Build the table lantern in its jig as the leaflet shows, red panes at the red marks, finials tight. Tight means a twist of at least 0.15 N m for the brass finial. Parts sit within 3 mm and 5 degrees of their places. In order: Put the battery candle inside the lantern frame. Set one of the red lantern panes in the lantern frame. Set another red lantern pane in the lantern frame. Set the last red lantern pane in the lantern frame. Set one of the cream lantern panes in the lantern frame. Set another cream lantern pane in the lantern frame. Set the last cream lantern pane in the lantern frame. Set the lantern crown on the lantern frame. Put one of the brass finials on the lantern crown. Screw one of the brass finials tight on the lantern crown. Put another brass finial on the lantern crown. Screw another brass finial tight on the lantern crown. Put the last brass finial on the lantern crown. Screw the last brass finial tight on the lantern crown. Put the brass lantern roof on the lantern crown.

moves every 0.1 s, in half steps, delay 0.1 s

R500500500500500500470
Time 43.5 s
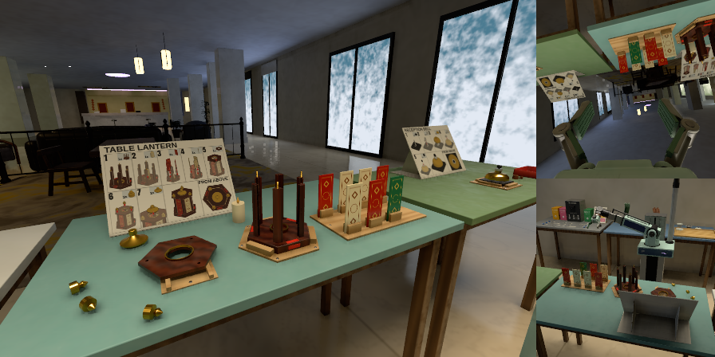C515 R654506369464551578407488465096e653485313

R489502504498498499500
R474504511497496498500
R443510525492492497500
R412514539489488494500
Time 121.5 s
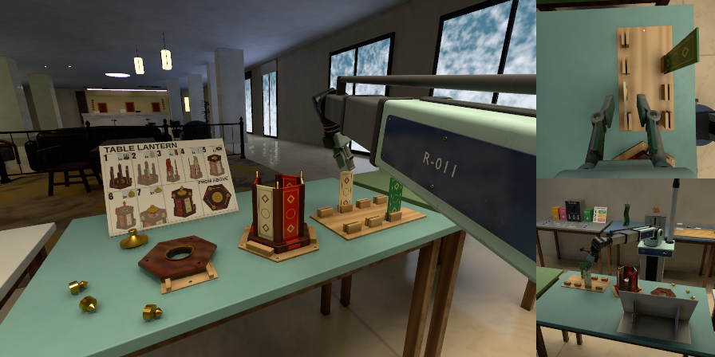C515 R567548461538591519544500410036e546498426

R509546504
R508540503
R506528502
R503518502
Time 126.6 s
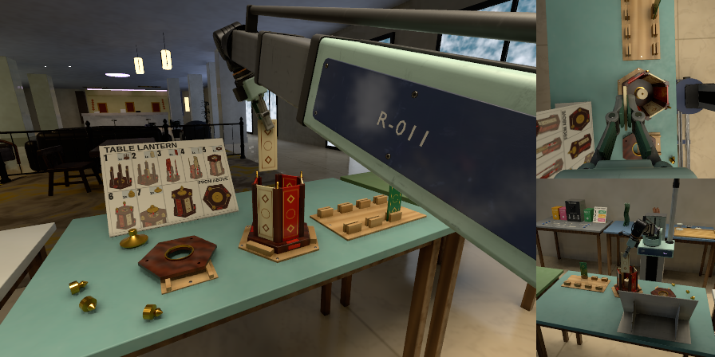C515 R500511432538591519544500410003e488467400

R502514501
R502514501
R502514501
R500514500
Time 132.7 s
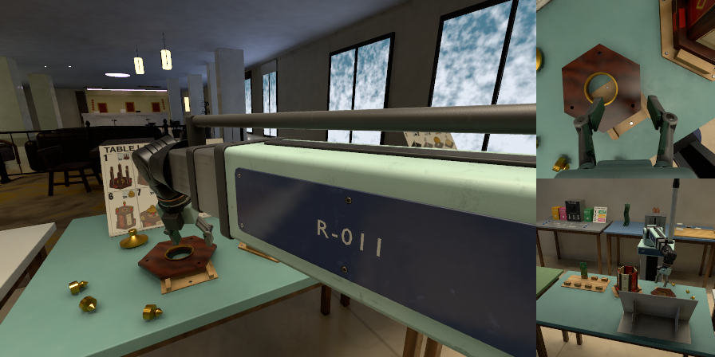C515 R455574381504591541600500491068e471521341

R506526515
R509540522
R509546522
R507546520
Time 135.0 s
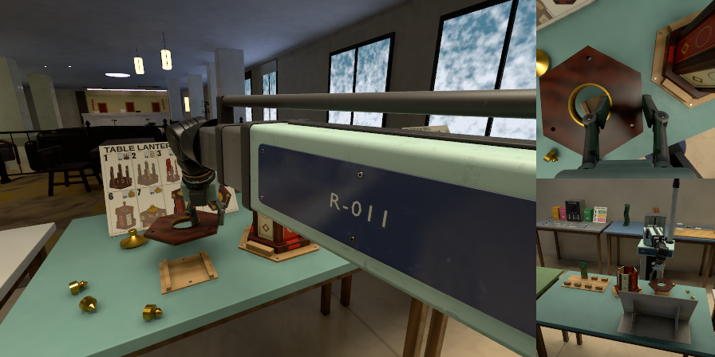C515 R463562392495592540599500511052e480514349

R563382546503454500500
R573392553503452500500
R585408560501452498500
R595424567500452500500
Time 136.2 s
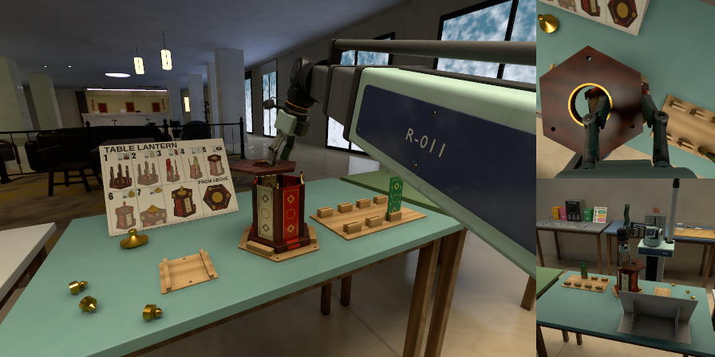C515 R509533424468591525562501578052e530487384

R536524525
R519526512
R505518504
hold
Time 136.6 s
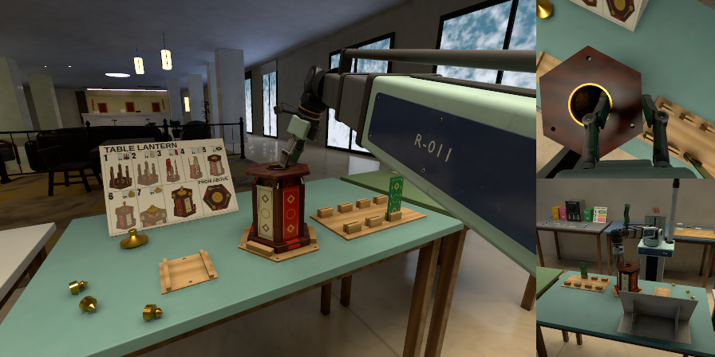C515 R515537428466591523556500583052e537490391

hold
R501500498499500502500
hold
hold
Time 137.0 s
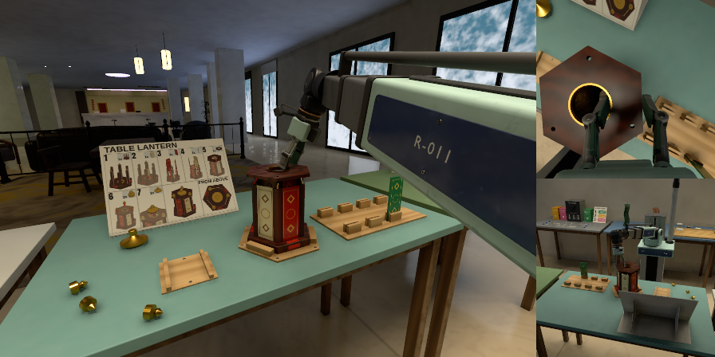C515 R515538428466591523556500583052e537491391

R500500500
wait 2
R500500500
R499504502
R499510502
R499512502
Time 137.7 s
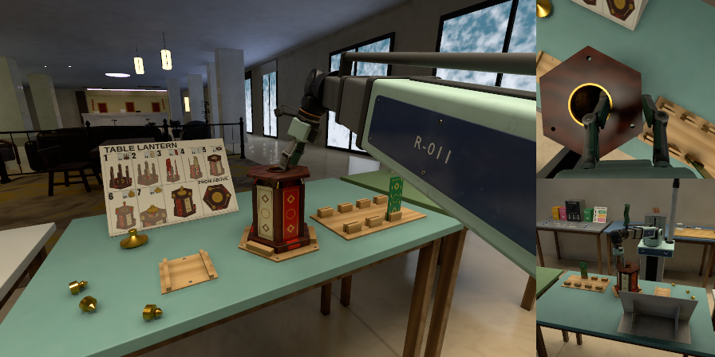C515 R515538428466591523556500583052e538491391

R500512500
R500512500
R500510500
hold
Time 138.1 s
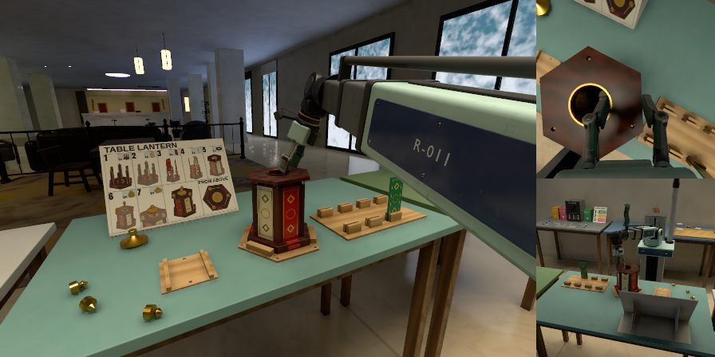C515 R515541429466591523556500583052e538493391

hold
hold
R500506500
R500510500
R500514500
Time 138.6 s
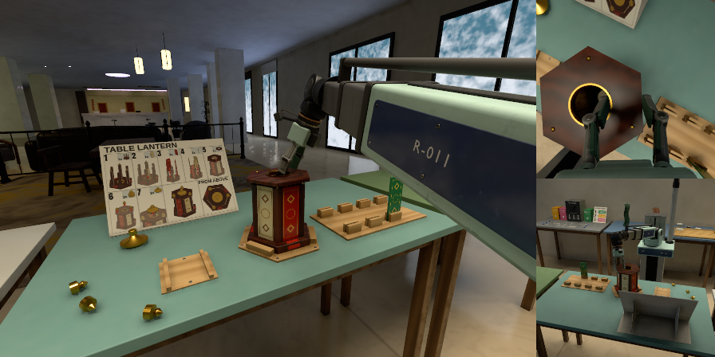C515 R515542429466591523556500583052e538494391

R500514500
R500510500
R500506500
hold
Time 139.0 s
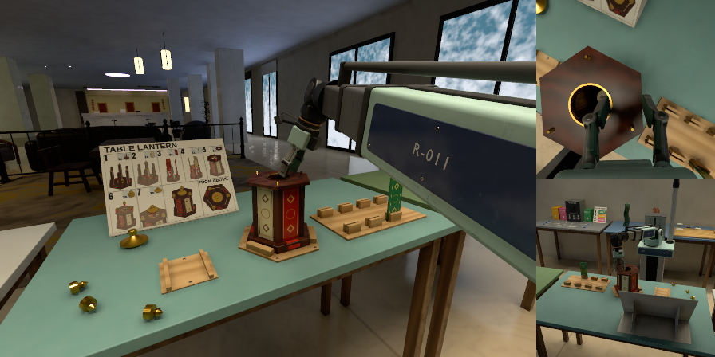C515 R515543429465591523556500583052e538496391

hold
R500502500498500499512
R500496500
R504482498
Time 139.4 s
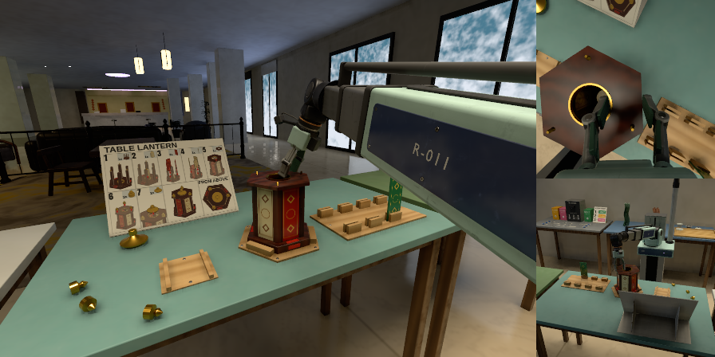C515 R515544428466591523556500583060e538496391

R502464491500500500482
R480454467
R448456440503498502500
R419468415502498504500
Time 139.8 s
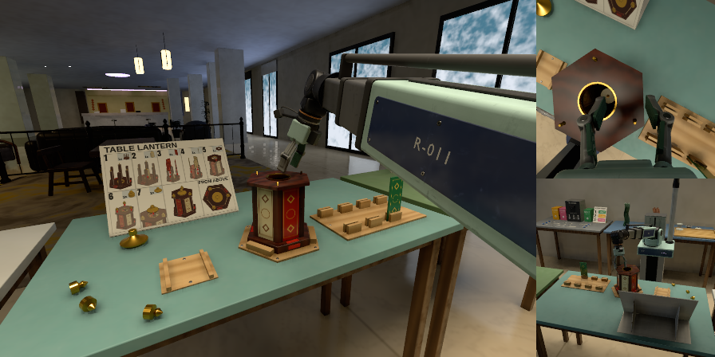C515 R514538426466591523556500583055e537492390

R402484405504496505500
R394494401
R393500400504498505500
R393504400502498507500
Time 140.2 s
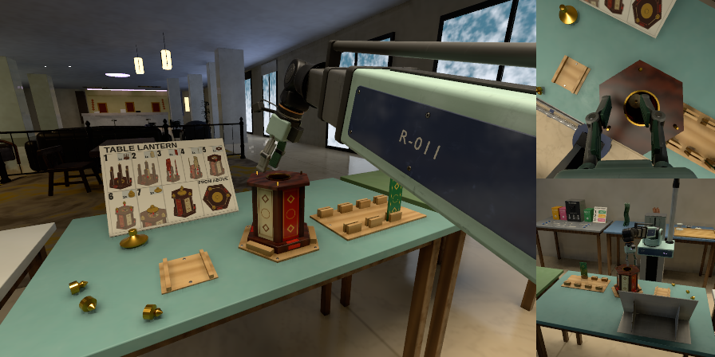C515 R498535411464590524555500584047e527490375

R393508400502496507500
R393514400502496507500
R391522402502496507500
R394530401502498507500
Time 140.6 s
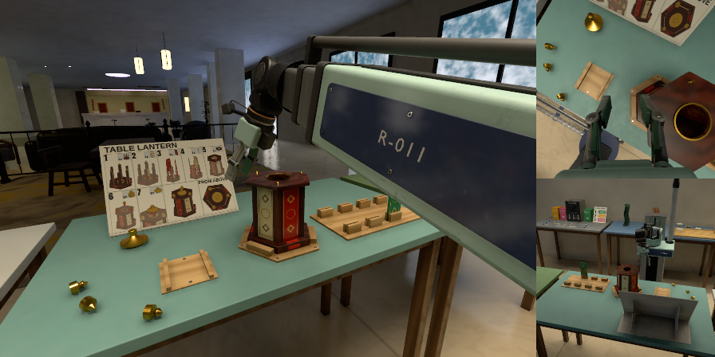C515 R480537394460588525553500585047e514492360

R395538404502498507500
R398546407504496505500
R399554408504496505500
R402564410504496505500
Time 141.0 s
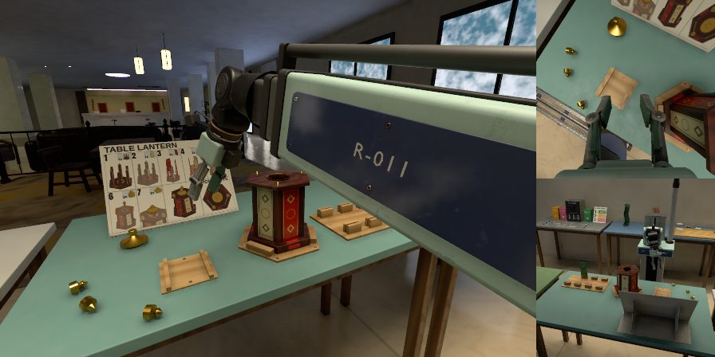C515 R463543379458587526552500585047e502498345

R404568411502496507500
R407572414502496507500
R408574412502496507500
R407574414
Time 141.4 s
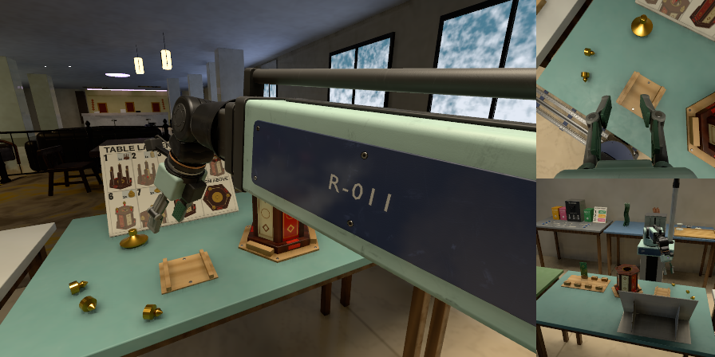C515 R447555364454585527551500586047e491508332

R407574414502498507500
R410576421
R415574427501498506500
R427566444502496504500
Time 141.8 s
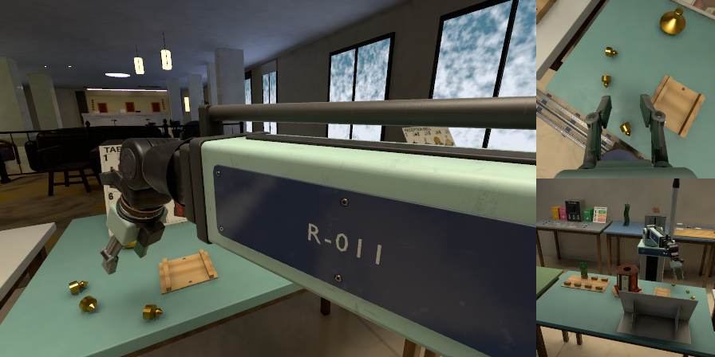C515 R432567350452583528550500587047e480518320

R442556463
R461544482
R474532495
R486520502
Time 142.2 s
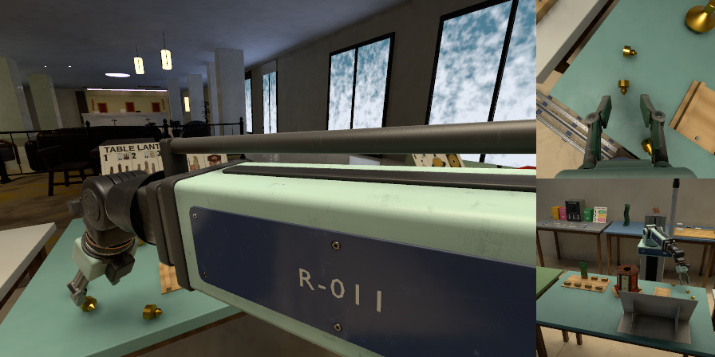C515 R422576344450582528549500587047e472527315

hold
hold
hold
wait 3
R493510502500502500500
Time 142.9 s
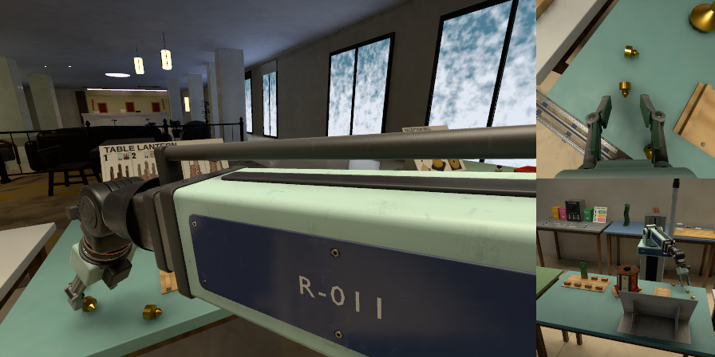C515 R421578345450582528548500588047e471529316

R486522505
R478534509499504502500
R474540511
R477536510
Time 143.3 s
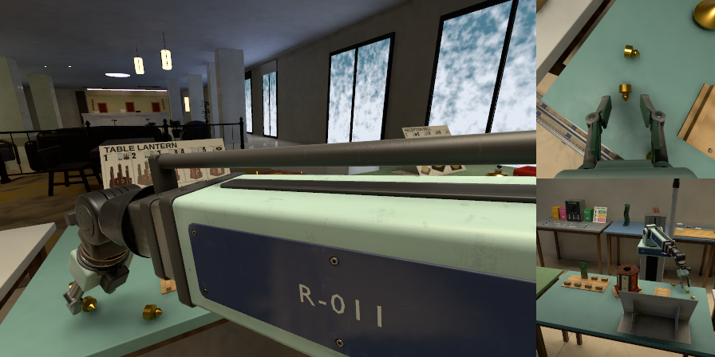C515 R419582346450582528550500587047e469531316

R481532508500502500500
R487520507
R491514506500500500469
hold
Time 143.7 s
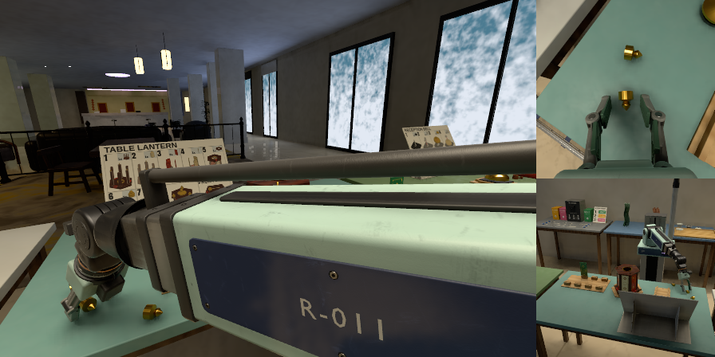C515 R416586347450582529551501586047e465536318

hold
R500502500
R500502500
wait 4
R502486501
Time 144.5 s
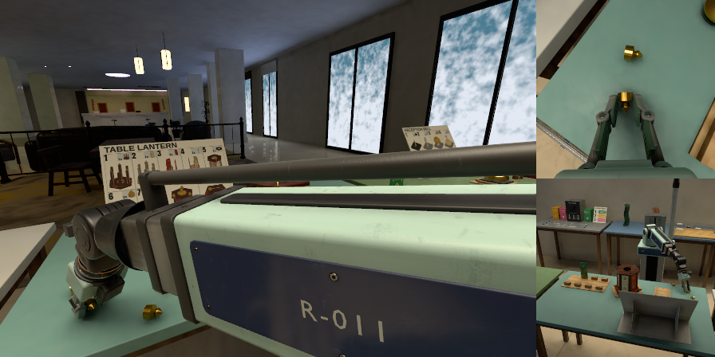C515 R415587347450582528550501586024e465537318

R506468505498498496500
R528448519496488489500
R550438533490478480500
R569436548488472473500
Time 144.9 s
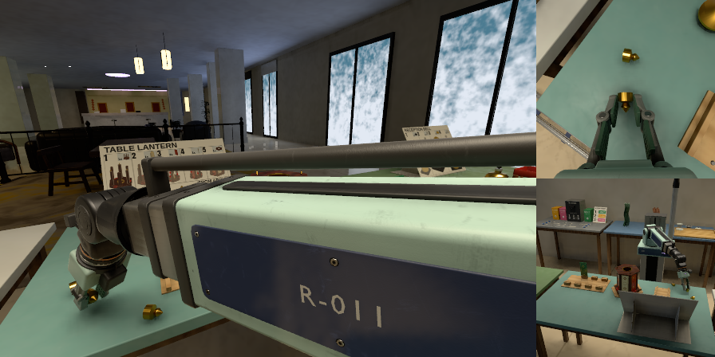C515 R418582349452584526547500588024e465533319

R577438551486468469500
R580440554487466467500
R581442555488466466500
R583444556491464466500
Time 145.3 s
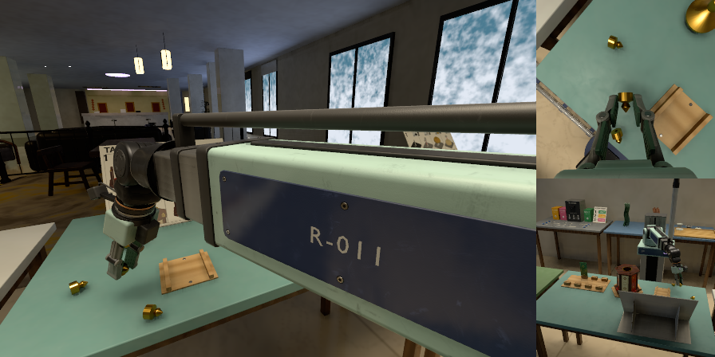C515 R430572357464593511531500595024e469520333

R583444556492466464500
R583444556494466462500
R582444558496466462500
R582444558498466463500
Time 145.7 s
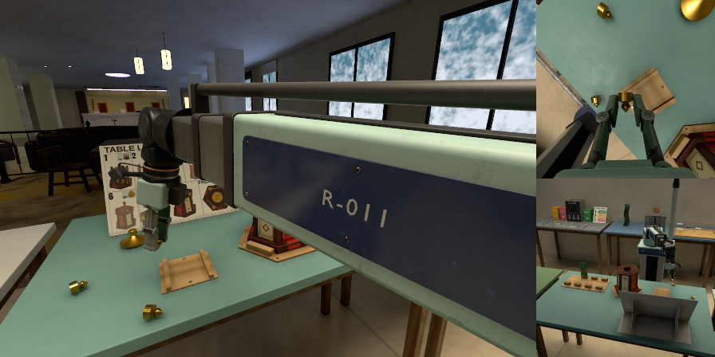C515 R444562366482598502512500599024e472510346

R582444558498466463500
R585442557501466463500
R583442559504466462500
R583442559506466462500
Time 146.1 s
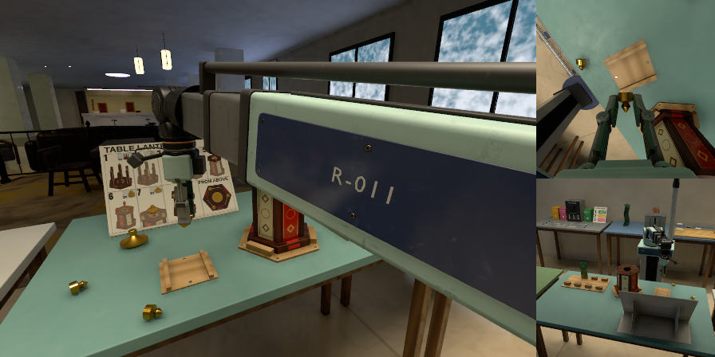C515 R457553376502600500492500600024e472501356

R583444559506464462500
R583444559508464463500
R583444559510466464500
R583446559512466464500
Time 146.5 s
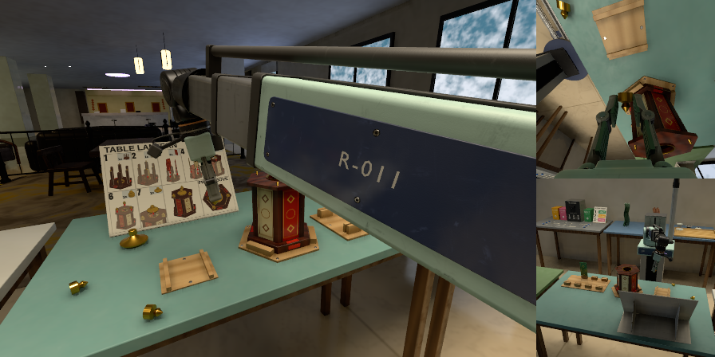C515 R471544385521598506473500596024e474494362

R584450562514466465500
R585454563517466465500
R585460563518466466500
R585466563520464467500
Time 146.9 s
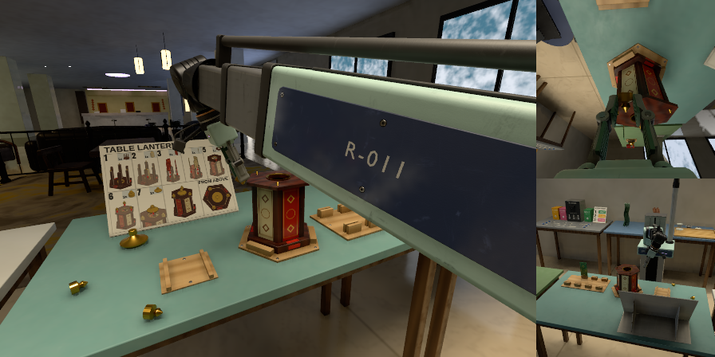C515 R483537394535592516457500590024e478490365

R587470564520464467500
R587478567522466469500
R589484568525466471500
R589494568526466472500
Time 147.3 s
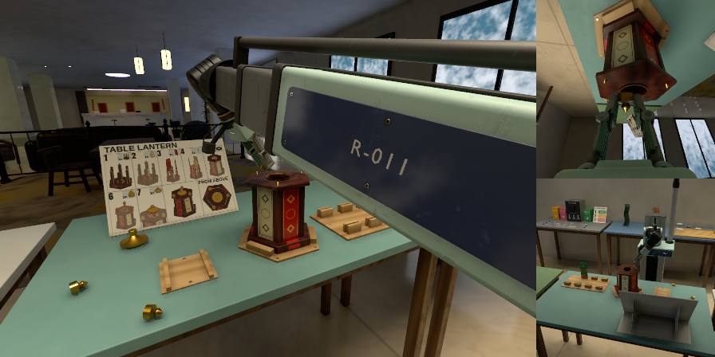C515 R499531406547581536438501579024e485490365

R592500568528464473500
R590508566527464475500
R583514563527466478500
R568520552523472483500
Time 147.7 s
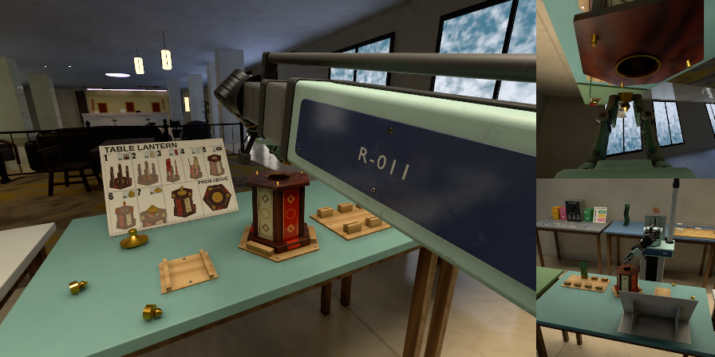C515 R514531417548567556424500565024e497497364

R551526539518480486500
R530528523512488491500
R513528513
R503520502
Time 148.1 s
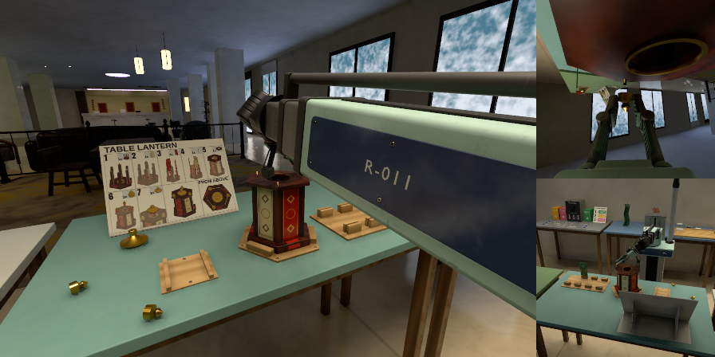C515 R522535423546558567418500557024e506505363

R500512500
hold
hold
hold
hold
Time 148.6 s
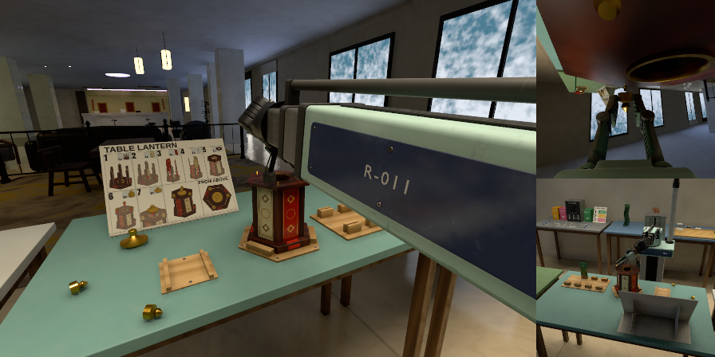C515 R522538423546557568417500556024e507507362

hold
R499502502
R499504502
R499508502
R499508502
R500510500
R500508500
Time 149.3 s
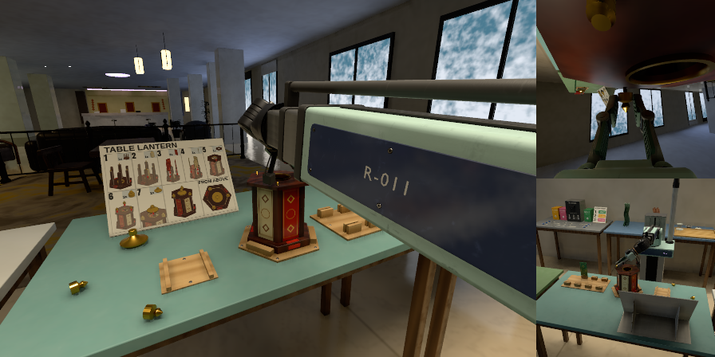C515 R522539423546557568417500556024e507508362

R500510500
R500510500
R499510502
R500500500
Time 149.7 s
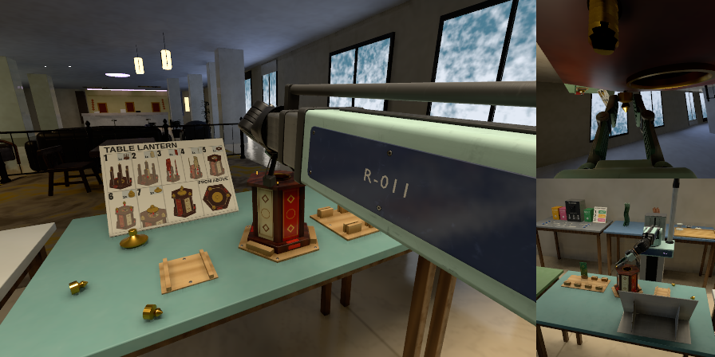C515 R522540423546557568417500556024e507509362

hold
hold
hold
hold
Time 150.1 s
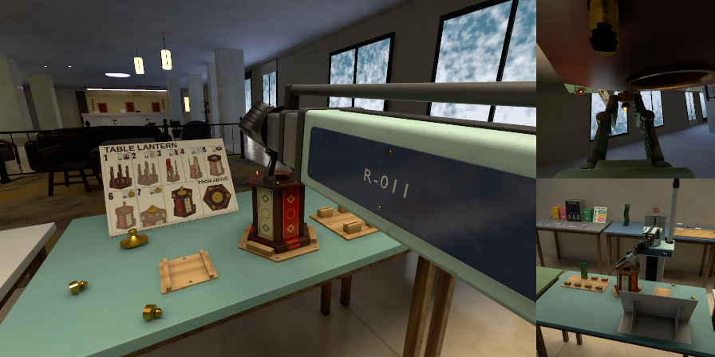C515 R522540423546557568417500556024e507509362

hold
R499500502
R499502502
R499506502
R499508502
R499510502
R499500502
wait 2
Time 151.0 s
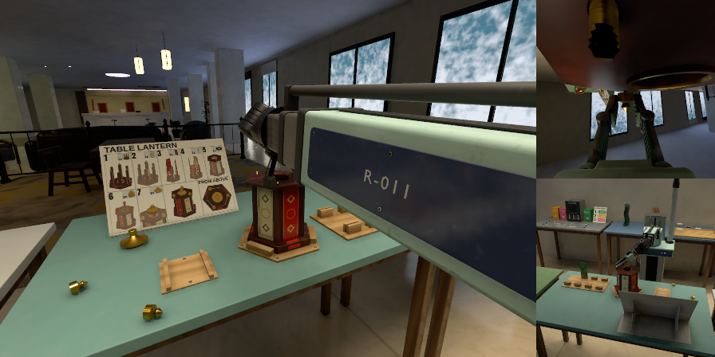C515 R522540423546557568417500556024e507510362

hold
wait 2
R499500502500500500512
hold
hold
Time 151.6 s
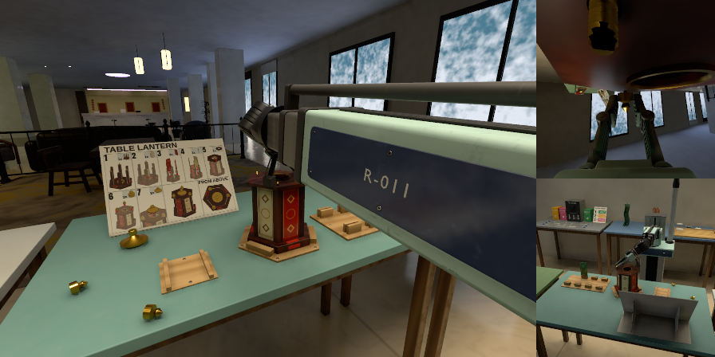C515 R522540423546557568417500556024e507509362

hold
R500500500499500502500
R502500501492500507500
R502500501483500512500
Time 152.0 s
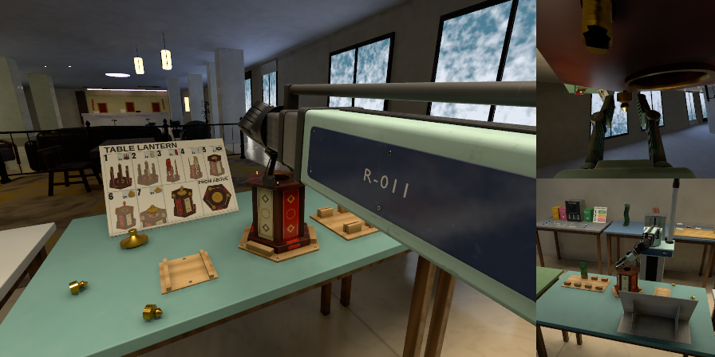C515 R522540424546558567417500556036e507509363

R503502502474500518500
R503504502466500522500
R502504504463500525500
R502504504462500526500
